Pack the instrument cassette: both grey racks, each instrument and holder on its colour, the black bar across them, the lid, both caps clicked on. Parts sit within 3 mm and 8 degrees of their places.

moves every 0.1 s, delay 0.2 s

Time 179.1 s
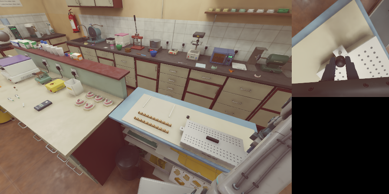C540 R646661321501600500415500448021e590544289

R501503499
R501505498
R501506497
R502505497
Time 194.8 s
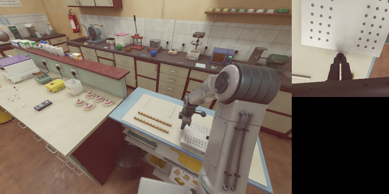C540 R564665365501600500477500403000e558541307

R501502500
R501505500
R500508500
R500511500
R500514500
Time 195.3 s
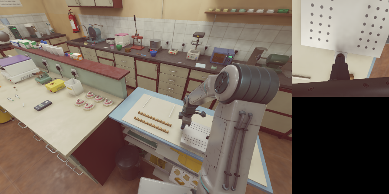C540 R564665365501600500477500403000e559541308

R500517500
hold
R500515500
R500510500
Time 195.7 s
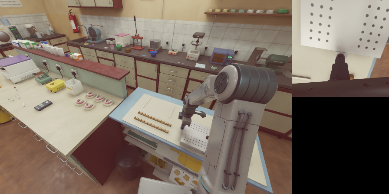C540 R564666366501600501477501403000e559542309

R500505500
R500501500
R500498500500500500530
hold
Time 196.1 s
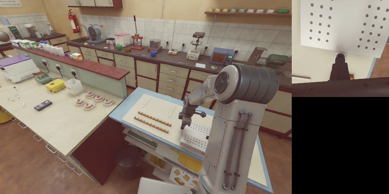C540 R564665365501600500477500403000e559541307

R500498500
hold
R500501500
R500507500
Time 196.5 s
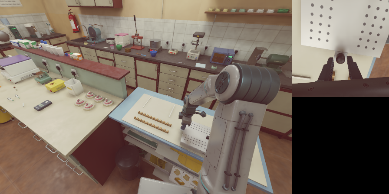C540 R564665365501600500477500403030e559541307

R500512500
R500511500
R500506500
hold
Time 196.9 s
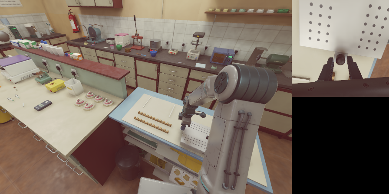C540 R564668365501600500477500403030e559542309

R500500500500500500470
R500500500
hold
hold
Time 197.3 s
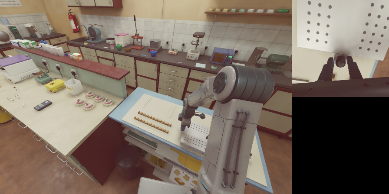C540 R564669365501600500477500403021e559543309

hold
R500499500
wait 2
R500498500500500500510
hold
R500499500
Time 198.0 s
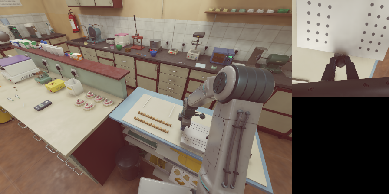C540 R564669365501600500477500403030e559542309

hold
R500499500
R500493500
R500486500
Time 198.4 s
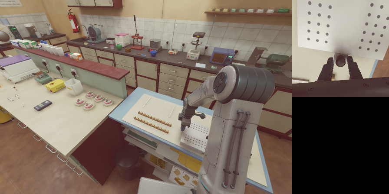C540 R564668365501600500477500403031e559542309

R500477499
R500469496500500500540
R498462487500500500540
R496460477500500500534
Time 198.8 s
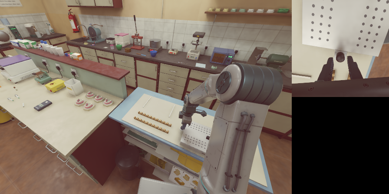C540 R564660365501600500477500403046e558538303

R494462470
R494468467
R495477471
R496486478
